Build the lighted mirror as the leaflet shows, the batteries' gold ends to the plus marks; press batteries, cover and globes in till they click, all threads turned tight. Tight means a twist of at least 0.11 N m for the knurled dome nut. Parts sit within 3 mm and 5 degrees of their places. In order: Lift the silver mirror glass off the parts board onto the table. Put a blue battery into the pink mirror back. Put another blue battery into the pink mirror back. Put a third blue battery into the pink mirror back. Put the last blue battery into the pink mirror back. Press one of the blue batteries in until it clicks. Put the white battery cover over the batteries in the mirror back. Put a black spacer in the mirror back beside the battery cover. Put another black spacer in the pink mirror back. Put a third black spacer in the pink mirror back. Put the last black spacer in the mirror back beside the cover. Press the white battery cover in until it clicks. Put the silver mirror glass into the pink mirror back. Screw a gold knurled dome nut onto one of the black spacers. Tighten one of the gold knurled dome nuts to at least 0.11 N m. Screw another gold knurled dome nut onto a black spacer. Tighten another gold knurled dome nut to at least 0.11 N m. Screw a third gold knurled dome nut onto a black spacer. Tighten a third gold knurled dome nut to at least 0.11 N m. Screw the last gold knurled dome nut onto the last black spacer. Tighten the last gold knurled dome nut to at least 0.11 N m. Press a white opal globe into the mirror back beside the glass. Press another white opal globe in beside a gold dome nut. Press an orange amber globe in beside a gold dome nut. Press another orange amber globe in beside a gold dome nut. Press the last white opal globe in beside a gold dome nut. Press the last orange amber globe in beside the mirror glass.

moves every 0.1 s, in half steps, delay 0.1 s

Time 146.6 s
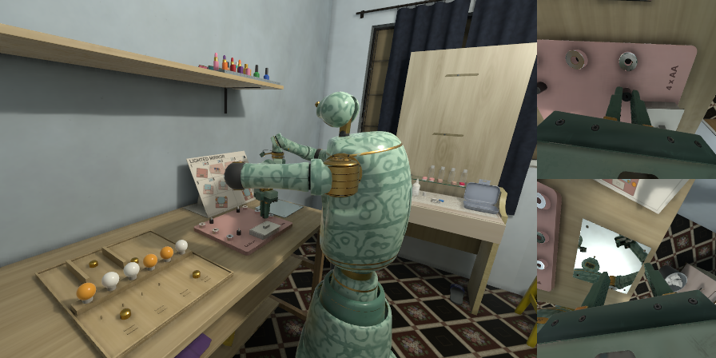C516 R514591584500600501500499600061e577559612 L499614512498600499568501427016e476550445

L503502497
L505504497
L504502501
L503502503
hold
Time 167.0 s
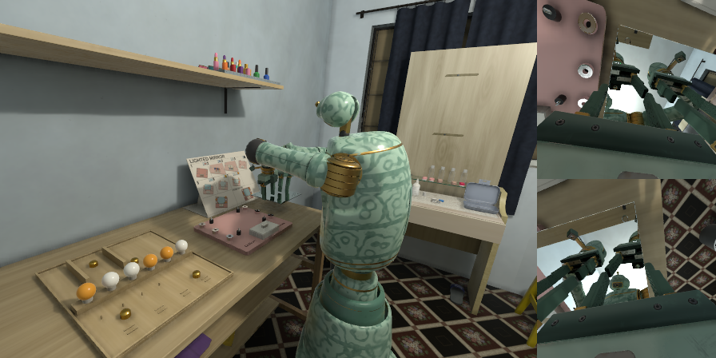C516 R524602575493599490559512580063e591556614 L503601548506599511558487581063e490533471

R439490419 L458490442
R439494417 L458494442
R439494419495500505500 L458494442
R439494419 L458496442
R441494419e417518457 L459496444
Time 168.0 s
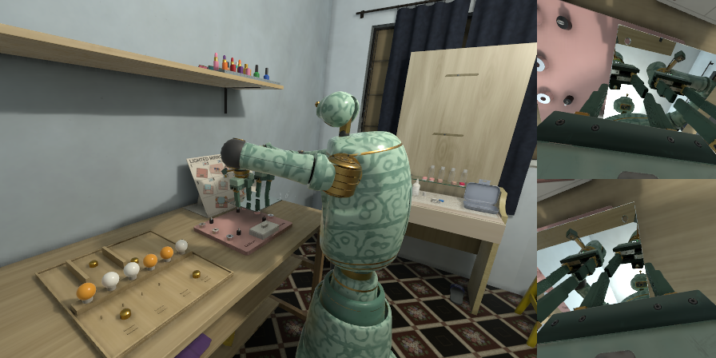C516 R495600540493599490559512580064e546561597 L474599512506599511558488581064e475531435

R441496419e438512434 L459498444505502495500
R444504424e449514436 L464506449
R450514431e460520439 L470516455
R469528452e480530457 L487530476
R486534474e500534480 L502536500
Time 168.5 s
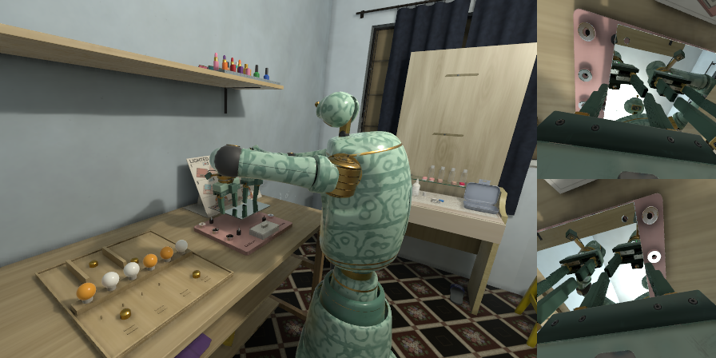C516 R481602523493599490559512580064e531563581 L460601495507599511558487580064e474534420

R495522487e505526493 L513524512
Re501514496
hold
hold
hold
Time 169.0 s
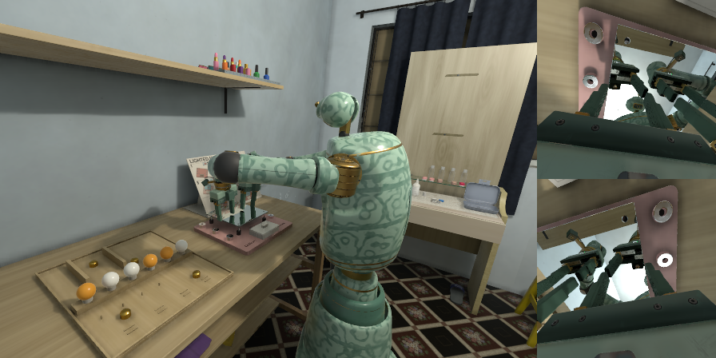C516 R480607521493599490559513580064e531567579 L459607493507599511558487580064e473538419

R497502488 L516504515
R501508487495502505500 L518510515
R501508487 L518510515505502497500
R499506488 L516506515
R497504488 L515506513
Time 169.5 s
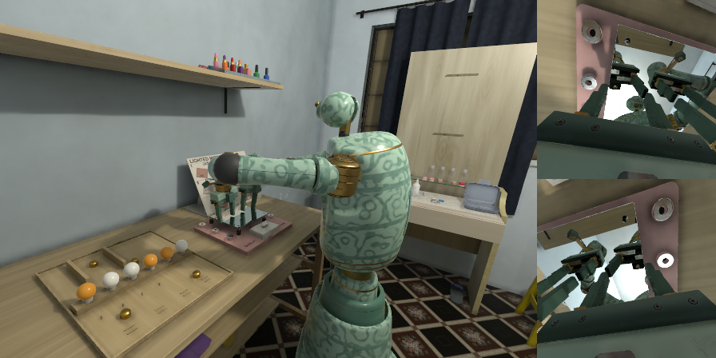C516 R480609521492599490559513579064e532569579 L459609493507599510558488580064e473539419

R495504489 L515506513
R495504489 L515506513
R495504489 L513506513
R495506489 L513506513
R495508489 L513508513
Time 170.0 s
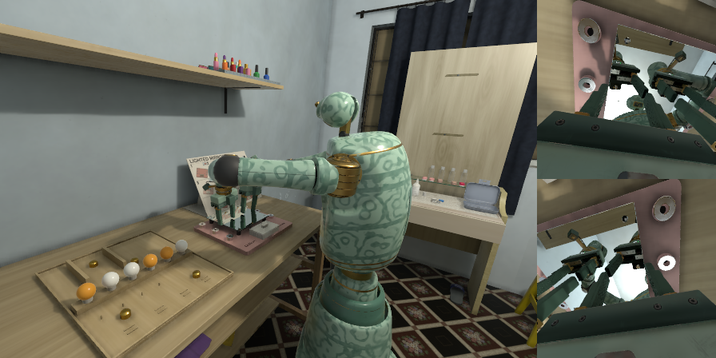C516 R480612521492599490559513579064e533571579 L459612494507599510559488580064e473541419

hold
R497496486 L515498513
hold
hold
R498494492
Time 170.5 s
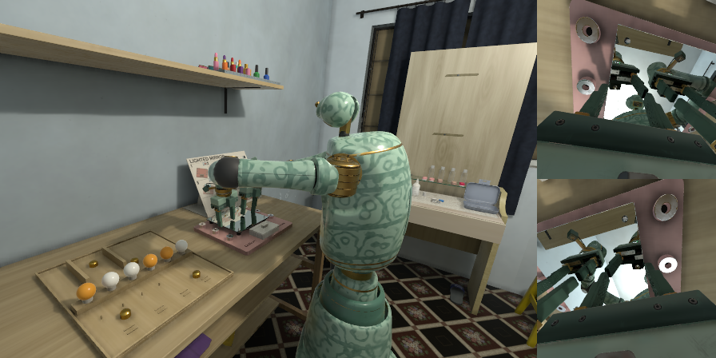C516 R480614521492599490559513579064e533572579 L459614494506599510559488580064e473542420

R501494496
R504494499
R504494499
R504486501
R505478503
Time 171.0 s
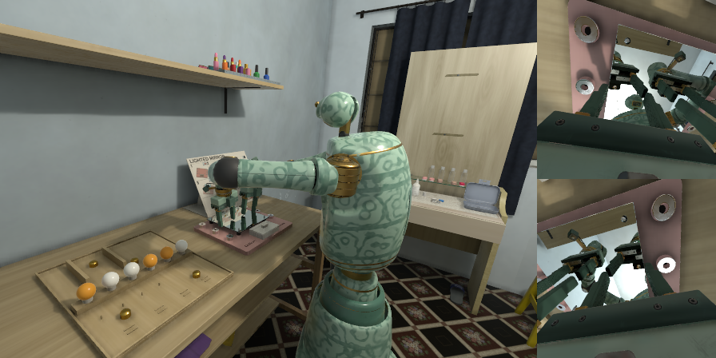C516 R481614522491599489559515579062e534572580 L460614494507599511559487580063e473542420

R505466503
R503460505500500500500
R503454503
R506452509500496500500e493470508
R523458538502488498500e515478530
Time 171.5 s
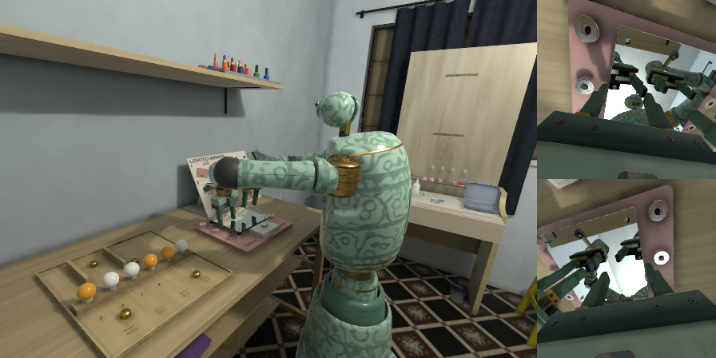C516 R482606522491599488559515579062e533566582 L460614494507599512559486580063e473542420

R543470573503480497500e538482553
R555478599505472497500e558484567
R561482609507468494500e570484568
R564482615509466494500e578484567
R564482615509466496500e581484562
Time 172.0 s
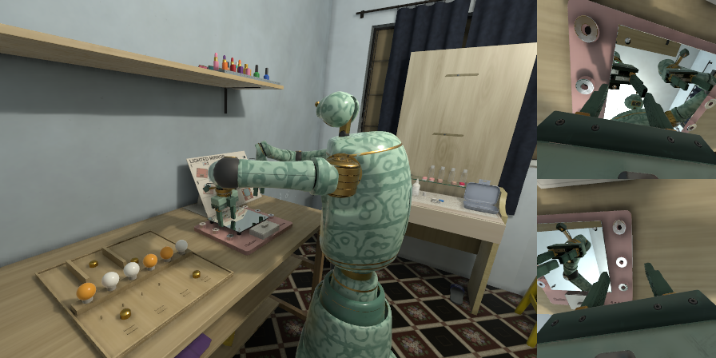C516 R494597544495599491540510591062e544561596 L460614494507599512559486580063e473542420

R565484617509466496500e586484557
R564484615509466496500e588484548
R561484609507466496500
R555486600507468496500
R544488578507474496500
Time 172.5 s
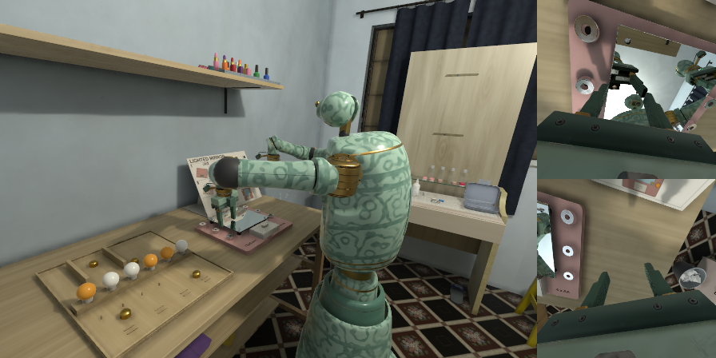C516 R509593573499600497511503599062e567558609 L460614494507599511559486580063e473542420

R533492556506482499500
R517496531 L505498505
R507498513 L502498502
L499498496
R502500500 L497496495
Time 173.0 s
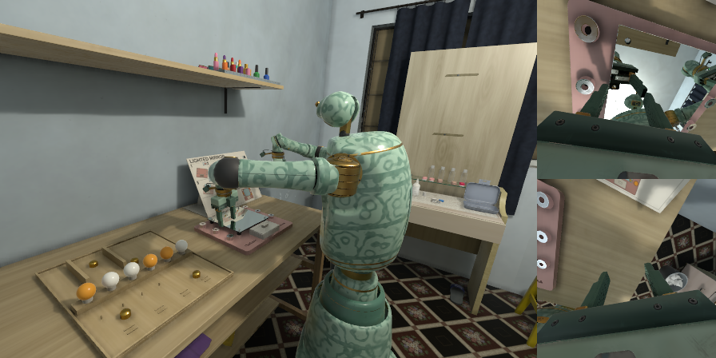C516 R515591583500600500500500600062e577555613 L460614494508599512559486580062e473542419

L496488493
L497480495
L499470496
L499462496
L499452496
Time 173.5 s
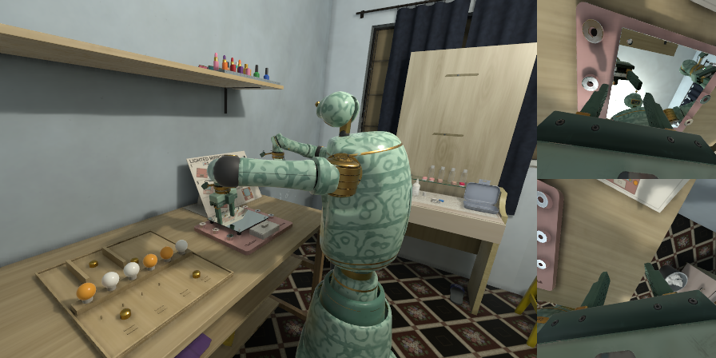C516 R515591583500600500500500600062e578555613 L459609493508599513559485579062e474540417

L498452490500498500497
L484464454498494500500
L471482416498490500496
L461494388498484500500
L459500380496478501496e525494410
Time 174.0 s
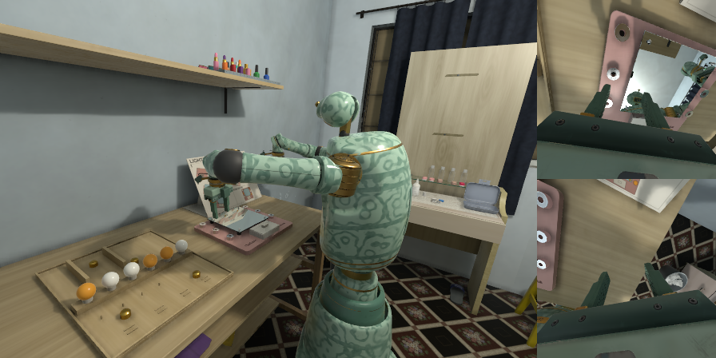C516 R515591583500600500500500600062e577555613 L455600480507599513554486583055e475535408

L456500377494474501500e530494413
L456498377495474503495e533500419
L456500375494474501500e535502427
L456498375494474501496
L458500374494474501500
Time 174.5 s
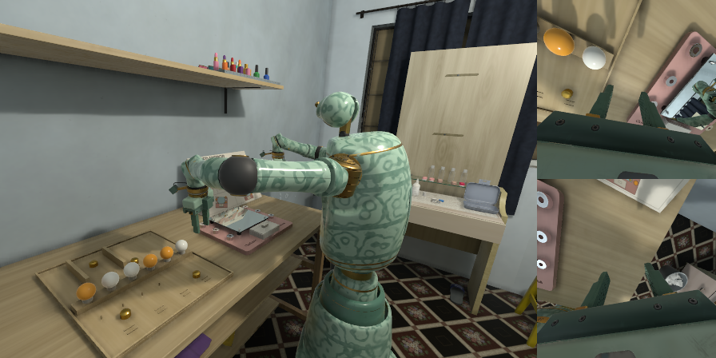C516 R515591583500600500500500600062e577555613 L444600451503599511536489593046e483535386

L456500375494474501495
L456500375494474501500
L456500377492474502500
L456500377492474502500
L456498375494474501500
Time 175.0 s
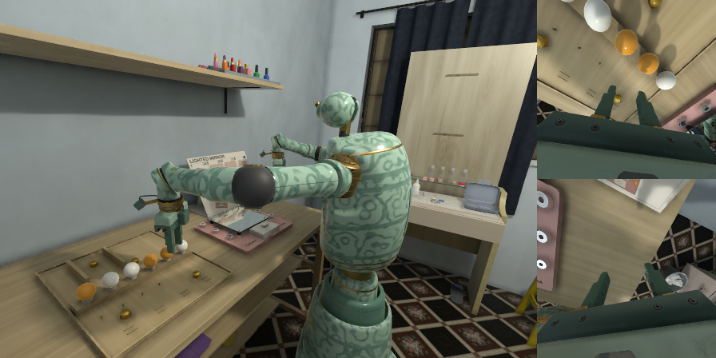C516 R515591583500600500500500600062e577555613 L432601418501600507513493599037e492537373

L458500374494474501500e505498493
L458500374494474499500
L458498384494476501500
L463500398494480501500
L473510426494486501500
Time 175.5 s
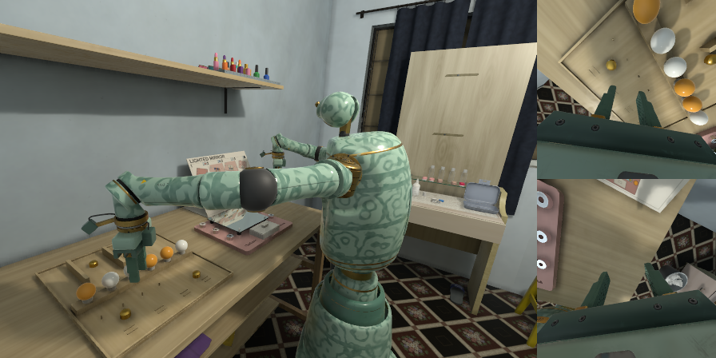C516 R515591583500600500500500600062e577555613 L420601382500600502487498599037e493538372

L484520456496492501500
L492516483
hold
L498498502
hold
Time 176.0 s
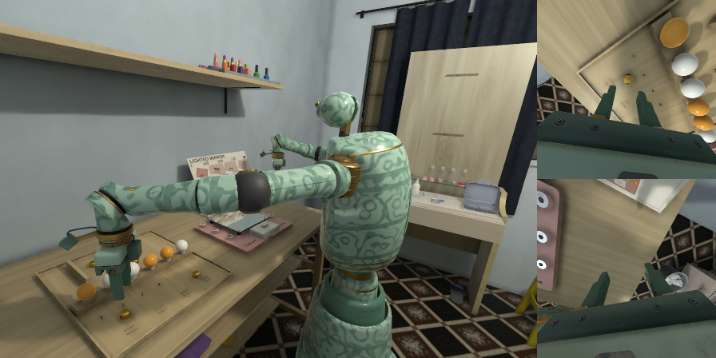C516 R515591583500600500500500600062e577555613 L417604374500600501482499598037e490541375

hold
hold
L498514502
L497530505
L497548505
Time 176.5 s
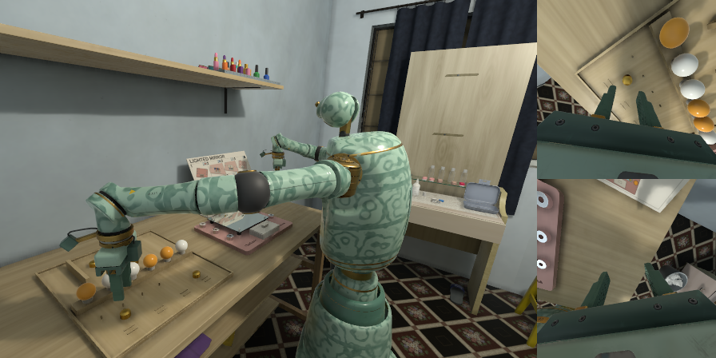C516 R515591583500600500500500600062e577555613 L417606374500600500482500598037e489541376

L498556502
L500554500
L502542500
L502532500
L500522500
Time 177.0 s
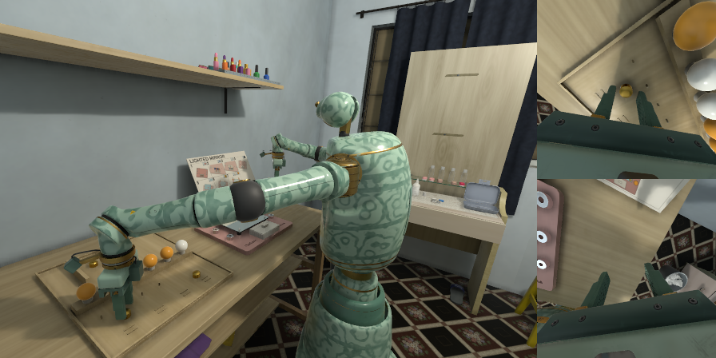C516 R515591583500600500500500600062e577555613 L417618375500600500482500598037e487547379

L500512500
hold
L502498500
hold
L502498500500498500493
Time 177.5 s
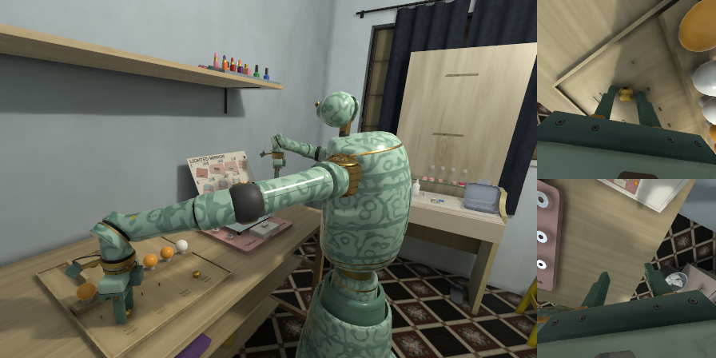C516 R515591583500600500500500600062e577555613 L416621375500600500482500598037e487549379

hold
L500498500500500500493
hold
L500500500500500500493
L502500500
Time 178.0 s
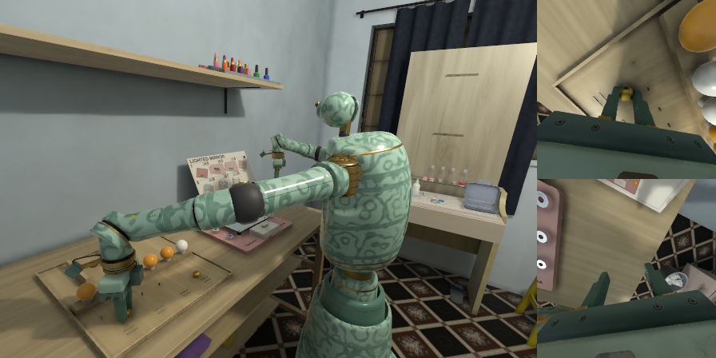C516 R515591583500600500500500600062e577555613 L416621375500600500482500598022e487549379

L502496500
L503478503
L506454511500502500493
L513424524500504500500e519454473
L523406538500506500500
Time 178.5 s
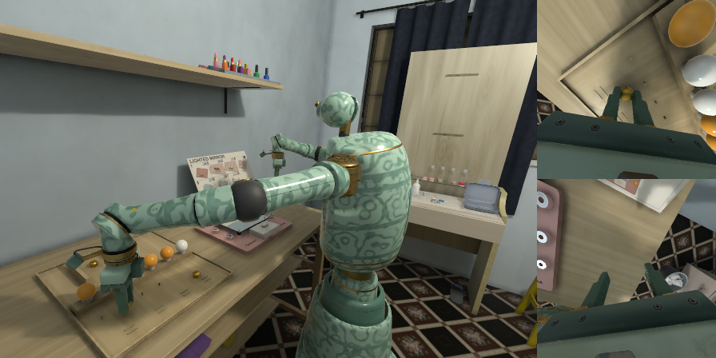C516 R515591583500600500500500600062e577555613 L417615377499600500483500598022e488546377

L539422567500508500500
L554448595500510498500
L561476611502512498500
L565492619502514498500
L568498620502514498500
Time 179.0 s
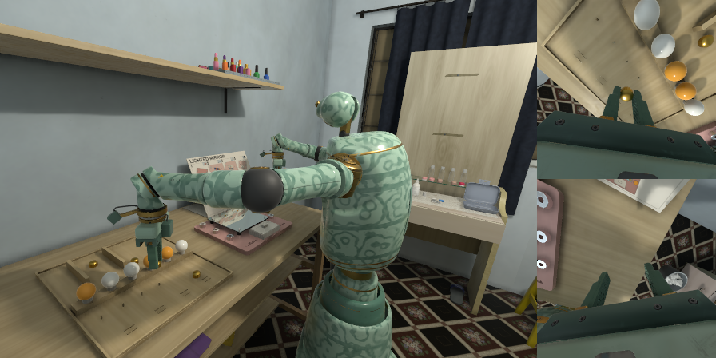C516 R515591583500600500500500600062e577555613 L428600395499600499490501600022e495537369

L567500618502514498500e492488510
L570500622502514498500e480484523
L570500622502514498500e476482530
L568498620502512500500
L568500620502512500500
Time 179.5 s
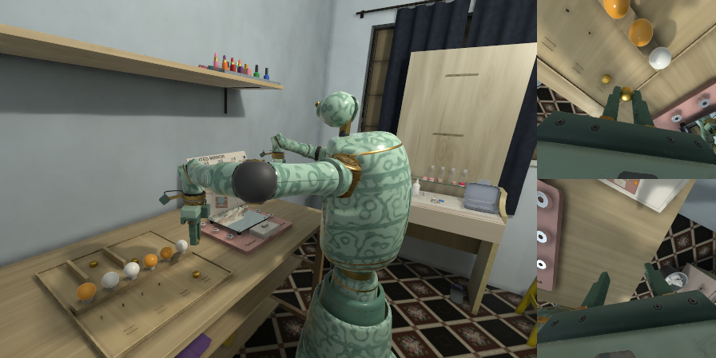C516 R515591583500600500500500600062e577555613 L447600430499600499504501600022e492534373

L568502620502514498500
L568500622500514498500
L568498620500514500500
L567500618502514500500
L563506611502512498500
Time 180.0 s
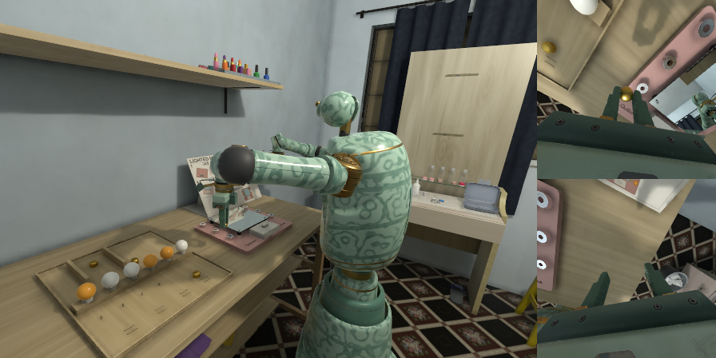C516 R515591583500600500500500600062e577555613 L464600461499600499516501599022e482530390

L557512598502510498500
L537528564
L516540525502504500500
L505532503
hold
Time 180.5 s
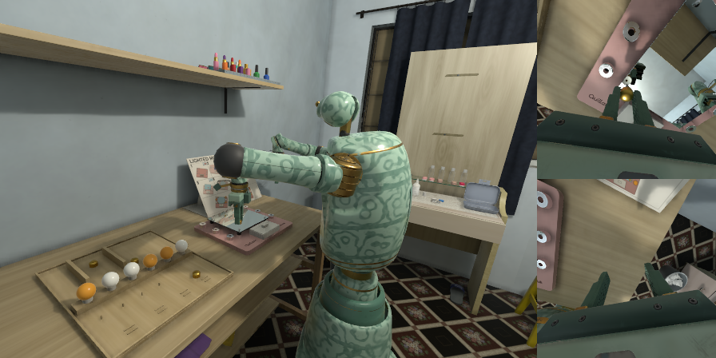C516 R515591583500600500500500600062e577555613 L473607478500600499522501597022e476531409

hold
hold
hold
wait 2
L500504500
L500510502500500502500
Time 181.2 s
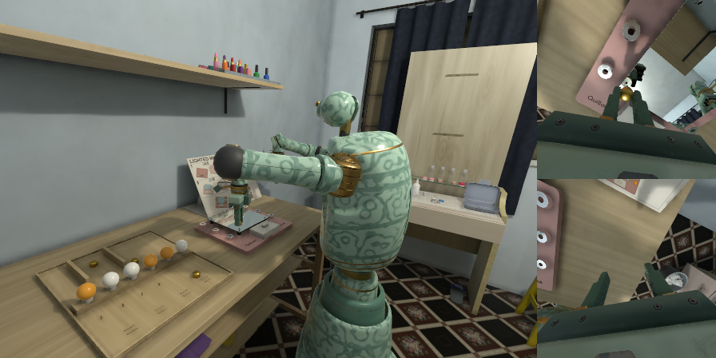C516 R515591583500600500500500600062e577555613 L473608478500600500522500597022e475533409

L500512502
L502512500
L502512500
L502512500
L500512500
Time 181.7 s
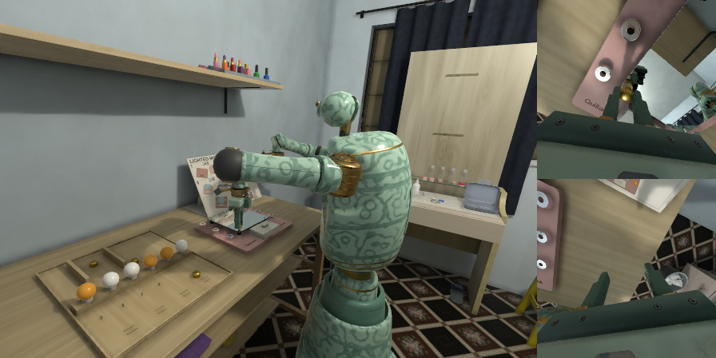C516 R515591583500600500500500600062e577555613 L473611479499600500523500597022e475534409

L500514498500504500500
L500514498500522500500
L502514500500546500500
L504512499500576500500
L504510499500600498500
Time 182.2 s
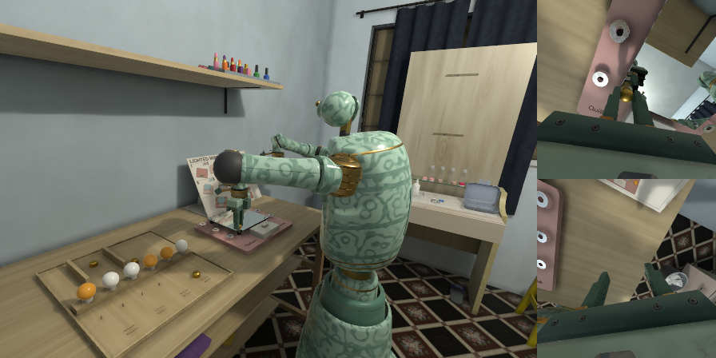C516 R515592583500600500500500600062e577555613 L473612479498600500544501590022e475536409

L502506500500612500500
L502502500500612500500
L502502500498612500500
L502502500498612500500
L502502500500612500500
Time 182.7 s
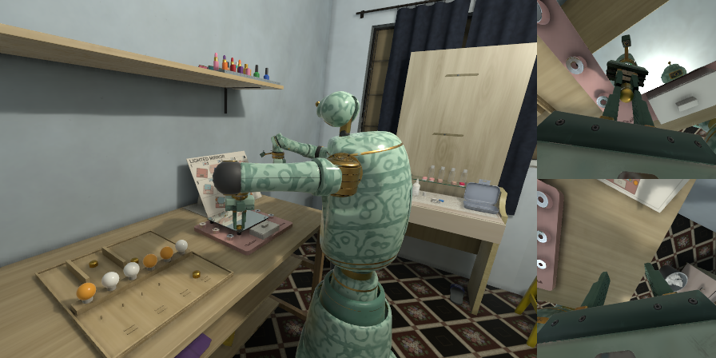C516 R515591583500600500500500600062e577555613 L474613479499600500598501521022e475542408

L502502498500612500500
L502502498500612500500
L502502498500612500500
L502502498500612500500
L499502496500612500500
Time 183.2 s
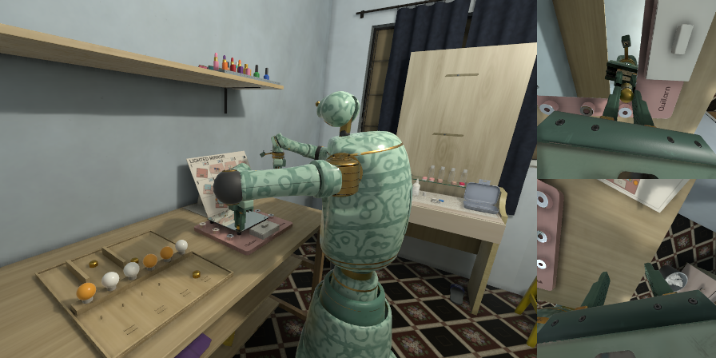C516 R515591583500600500500500600062e577555613 L474613479499600500562500421022e475548407

L499502496500612500500
L499502496500612502500
L499502496500612502500
L497502497500612500500
L498502498500610500500
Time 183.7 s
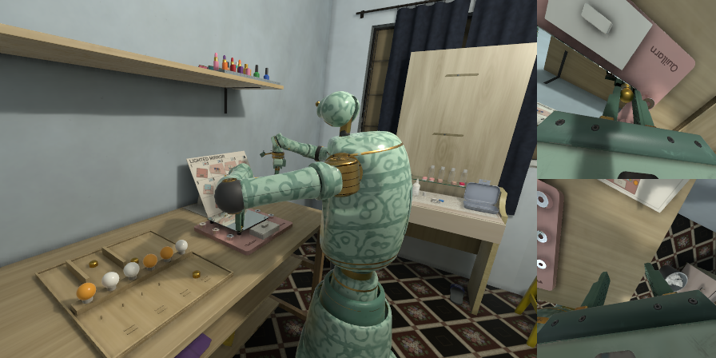C516 R515591583500600500500500600062e577555613 L475613478499600500474500403022e476554406

L498502498500612502500
L498502498500612502500
L498502498500610500500
L498502498500612500500
L498502498500612500500
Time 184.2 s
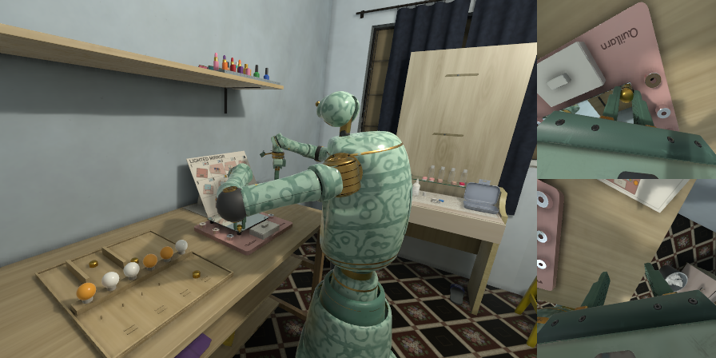C516 R515591583500600500500500600062e577555613 L474613478499600500402499481022e478560405

L498502500500612500500
L498502500500608500500e508538507
L500502502500590500500e527588519
L502502500500566500500e544618531
L500502498500536500500e536584525
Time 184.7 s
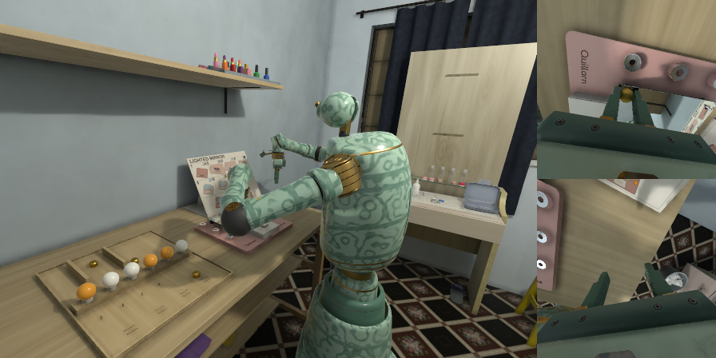C516 R515592583500600500500500600062e577555613 L474613478499600500425500566022e480571407

hold
hold
hold
L500500500500476500510
L502500502500450502509
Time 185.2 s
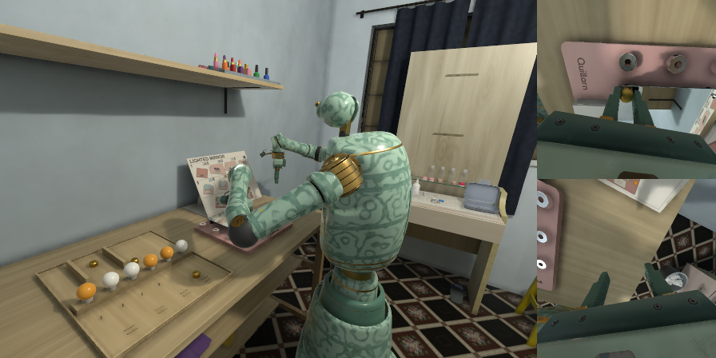C516 R515591583500600500500500600062e577555613 L474613478499600500431500572022e485581410

L502498502500420502500
L502498500500398500500e489474494
L500498500500388500500
L500498500500388500500
L500498500500386500500
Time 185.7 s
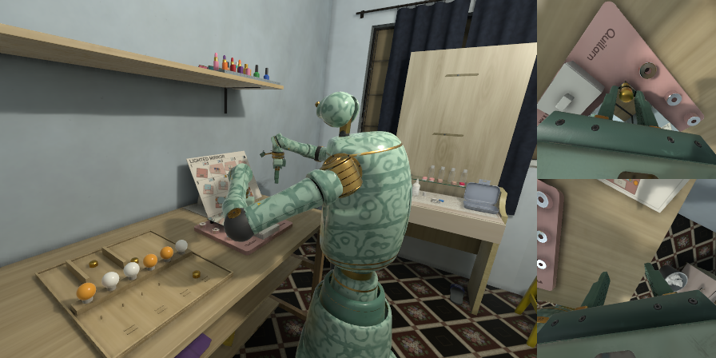C516 R515591583500600500500500600062e577555613 L474613478499600500400499508031e482576408

L502498500500386500500e492476493
L502498500500386500500
L500498500500386500500
L500500498500386502500
L500500500500386502500
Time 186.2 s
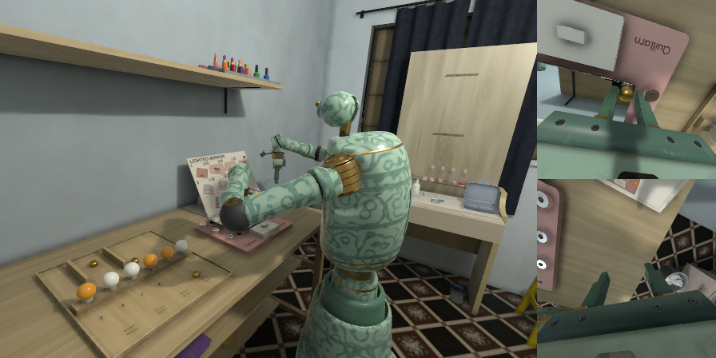C516 R515591583500600500500500600062e577555613 L474613478499600499443499418031e480568407

L502498500502388500500
L502498500502386500500e495482497
L502498500500388500500
L500500500500388500500
L500498500500388500500
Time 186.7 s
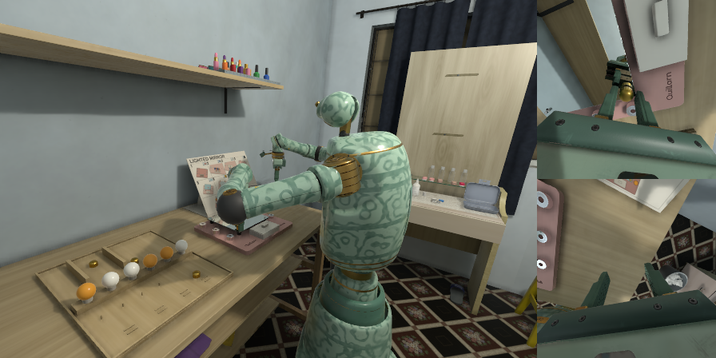C516 R515591583500600500500500600062e577555613 L474613478499600500551501414031e478562406

L502500500500386500500
L502500500500386500500
L500498500500388500500
L500498500500386500500
L502498500500386500500e496482501
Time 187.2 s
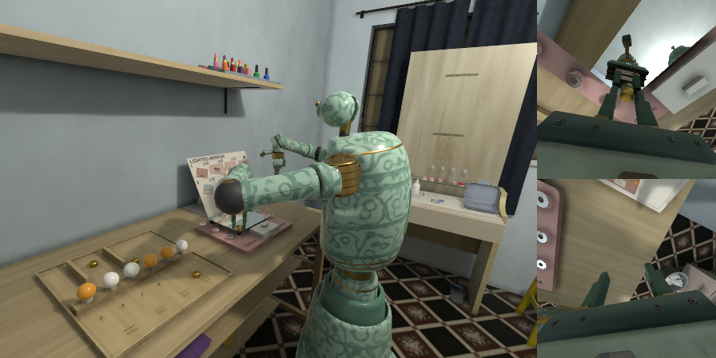C516 R515591583500600500500500600062e577555613 L474613478499600500599501490031e476555406

L502498500500386500500
L502500500502386500500
L500498500502388500500
L502498498500388500500
L502498500500388500500
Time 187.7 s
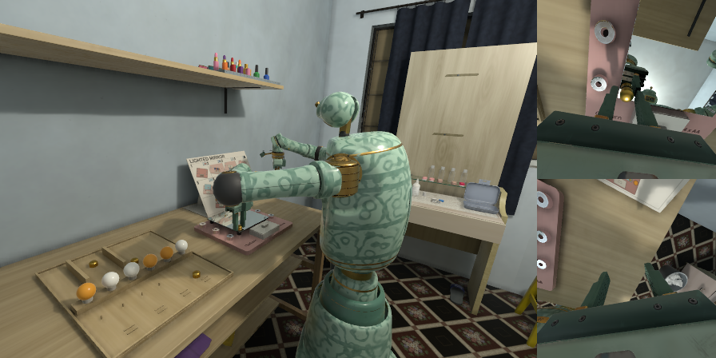C516 R515591583500600500500500600062e577555613 L474613478499600500558501581031e475549406

L500500500500390500493
L500500500500408500500
L502498500500438500493
L502498500502488500500
L500498500500536500500
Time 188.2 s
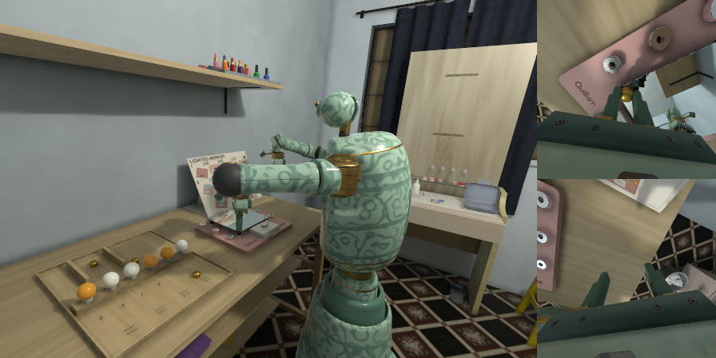C516 R515591583500600500500500600062e577555613 L474613478499600499475500597022e475544407

L500498500500576500500
L500498500500600500493e503528493
L500498500500612500500
L500498498500614500500
L500498498500614500500
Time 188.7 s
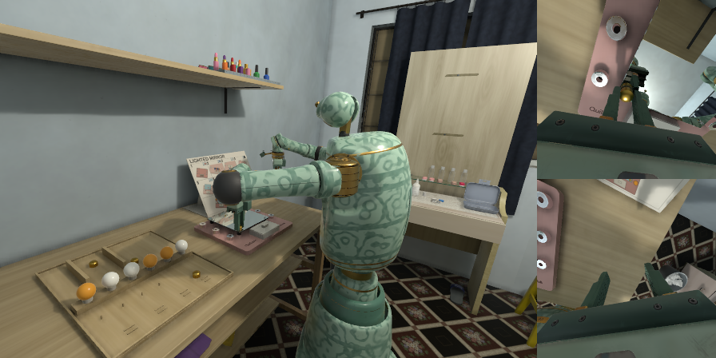C516 R515591583500600500500500600062e577555613 L474613478499600500543501590022e475549407

L500498498500614500500
L500498498500614500500
L500498498500614500500
L500498498500612500500
L500498498500614500500
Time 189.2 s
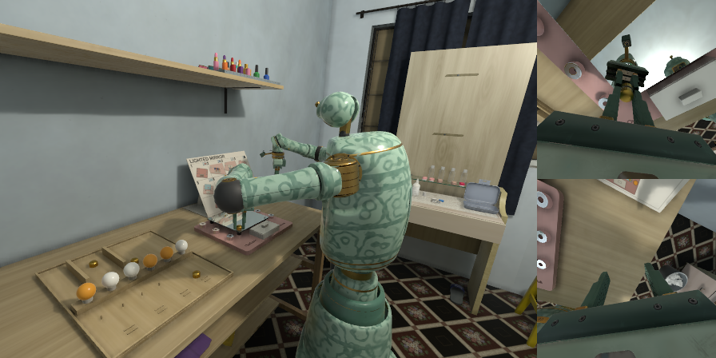C516 R515591583500600500500500600062e577555613 L474613479499600500600501509022e476554406

L500498498500614500500e506528501
L500498498500614500500
L500498498500612500500
L500498498500612500500
L500498498500612500500
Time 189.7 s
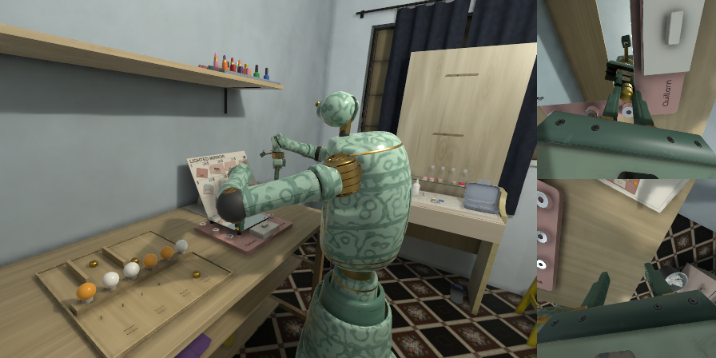C516 R515591583500600500500500600062e577555613 L474613479500600500549500413022e478561406

L498498498500614502500
L498498498500614502500e507528503
L498498498500614502500
L498498498500612500500
L498498498500614500500
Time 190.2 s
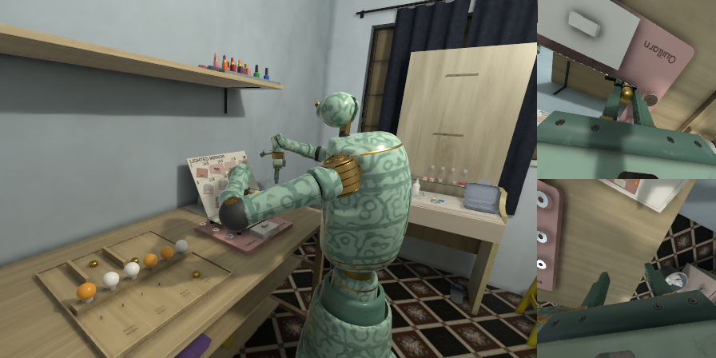C516 R515592583500600500500500600062e577555613 L474613478499600500459500409022e479567406

L498498498500614502500e511530506
L500498498500614502500
L500498498500612500500
L500496498500612500500
L500496498500616500500e512532510
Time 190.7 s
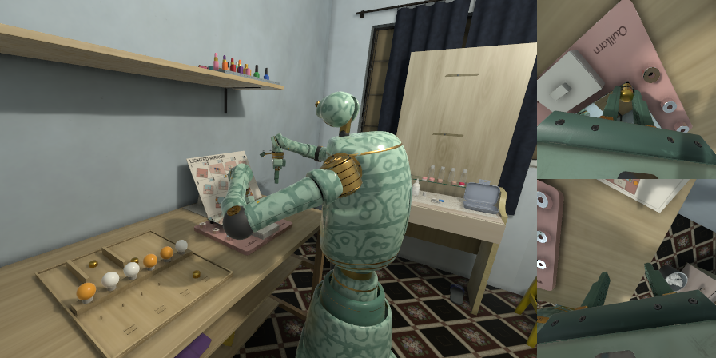C516 R515591583500600500500500600062e577555613 L474613478499600500401499489022e482574408

L500496500500610500500
L500496500500590500500
L500496500500566500500
L500496500500536500500
hold
